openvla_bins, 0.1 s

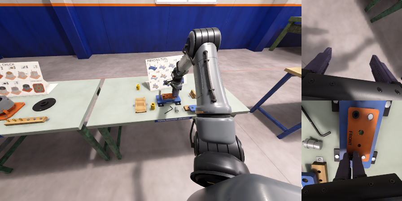R 201 -51 862, 0 73 68, -37 -63 68, 11. L -356 608 465, -15 48 87, 61 -65 46, 94. Base. Head -73 43. Camera 1506, 0 -73 -68

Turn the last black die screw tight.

128 128 128 128 157 155 0 128 128 128 128 128 128 255 128 128 128 128 128
